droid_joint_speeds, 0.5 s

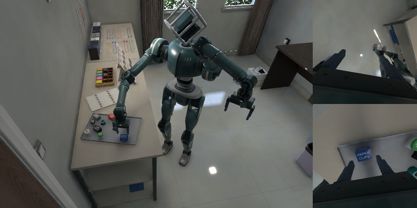R joints 64 18 -74 51 -114 80 2, 582 -167 880, 0 -1 -100, 49 -87 0, 65. L joints 140 -10 110 108 44 71 99, 313 475 1217, 0 0 -100, 0 -100 0, 110. Torso joints 500. Base. Camera 1185 533 1984, -61 -41 -68, -56 83 0

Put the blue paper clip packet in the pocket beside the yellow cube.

[-0.04, -0.08, -0.03, -0.15, -0.03, -0.10, -0.06, 0.41, 0.00, 0.00, 0.00, 0.00, 0.00, 0.00, 0.00, 0.00, 0.000, 0.000, 0.000, 0.000]
